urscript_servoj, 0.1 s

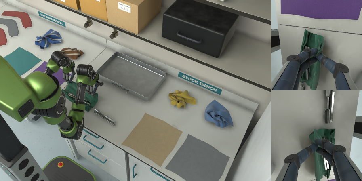R joints -22 8 115 -10 -95 -162, 483 -73 93, -18 0 -98, -98 0 18, 0, tips 0 -7 146, 12 4 147, -12 4 148. L joints -15 6 118 -8 -94 -167, 483 127 93, -17 0 -99, 99 2 -17, 0, tips 0 7 146, 12 -5 147, -12 -4 148. Torso joints 696. Base. Camera -282 -909 1437, 53 35 -77, 54 -84 -1
servoj([-0.3781, 0.1443, 2.0015, -0.1827, -1.6532, -2.8240]) # right
rq_move(255) # right
set_thumb([0.000, -0.007, 0.146]) # right
set_index([0.012, 0.004, 0.147]) # right
set_middle([-0.012, 0.004, 0.148]) # right
servoj([-0.2546, 0.0983, 2.0591, -0.1432, -1.6441, -2.9171]) # left
rq_move(255) # left
set_thumb([0.000, 0.007, 0.146]) # left
set_index([0.012, -0.005, 0.147]) # left
set_middle([-0.012, -0.004, 0.148]) # left
set_torso([0.696])
set_base([0.000, 0.000, 0.0000])

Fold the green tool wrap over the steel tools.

servoj([-0.3730, 0.1500, 1.9888, -0.1802, -1.6456, -2.8271]) # right
set_thumb([0.000, 0.007, 0.139]) # right
set_index([0.012, -0.008, 0.142]) # right
set_middle([-0.012, -0.009, 0.141]) # right
servoj([-0.2523, 0.1037, 2.0468, -0.1421, -1.6370, -2.9181]) # left
set_thumb([0.000, -0.009, 0.139]) # left
set_index([0.012, 0.006, 0.142]) # left
set_middle([-0.012, 0.009, 0.141]) # left
set_base([0.000, 0.000, 0.0002])
